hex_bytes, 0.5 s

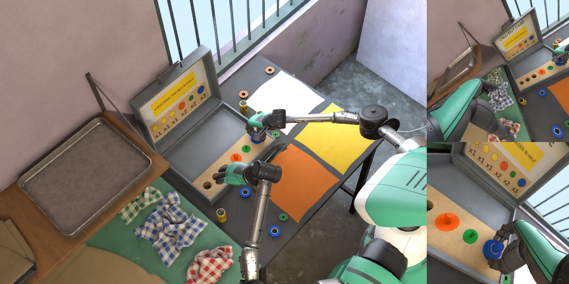R 12 1696 1139, 1 100 0, -71 1 71, 36, tips 15 19 125, 24 71 125, 6 70 125, -10 42 56, -22 41 51. L -46 1356 736, 0 100 0, 80 0 -59, 96, tips 15 12 123, 21 -106 124, 4 -106 125, -13 -107 122, -28 -104 102. Base. Camera 1751, -8 83 55, 100 10 0

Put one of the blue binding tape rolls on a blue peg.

801802814800800800C6E800800800800800800800800800800800800800800800800800800800800800000800800800800800800800800800800800800800800800800800800
